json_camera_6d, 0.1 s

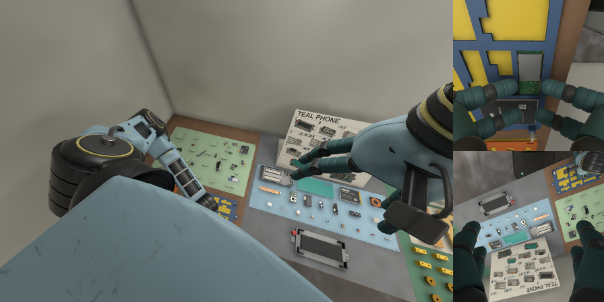R 181 59 236, 0 54 84, -80 -50 33, 112, tips 19 -66 131, 19 66 131, -19 66 131, -19 -66 131. L -111 288 663, -19 50 84, -28 80 -54, 22, tips 19 20 107, 19 -18 107, -19 -14 107, -19 14 107. Base. Camera 718, 0 -54 -84
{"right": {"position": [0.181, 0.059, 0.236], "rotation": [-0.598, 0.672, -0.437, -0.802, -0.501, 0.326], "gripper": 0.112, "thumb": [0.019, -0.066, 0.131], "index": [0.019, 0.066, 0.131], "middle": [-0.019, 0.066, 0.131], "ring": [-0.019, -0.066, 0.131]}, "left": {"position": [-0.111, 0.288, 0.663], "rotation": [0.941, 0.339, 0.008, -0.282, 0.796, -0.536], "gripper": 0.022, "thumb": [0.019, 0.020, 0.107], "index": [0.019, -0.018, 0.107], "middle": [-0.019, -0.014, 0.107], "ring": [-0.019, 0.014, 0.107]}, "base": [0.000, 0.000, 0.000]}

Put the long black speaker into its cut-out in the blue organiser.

{"right": {"position": [0.181, 0.059, 0.236], "rotation": [-0.598, 0.673, -0.436, -0.802, -0.502, 0.325], "gripper": 0.112, "thumb": [0.019, -0.066, 0.131], "index": [0.019, 0.066, 0.131], "middle": [-0.019, 0.066, 0.131], "ring": [-0.019, -0.066, 0.131]}, "left": {"position": [-0.105, 0.263, 0.660], "rotation": [0.973, 0.210, 0.091, -0.126, 0.823, -0.554], "gripper": 0.017, "thumb": [0.019, 0.017, 0.108], "index": [0.019, -0.016, 0.108], "middle": [-0.019, -0.014, 0.107], "ring": [-0.019, 0.013, 0.107]}, "base": [0.000, 0.000, 0.000]}
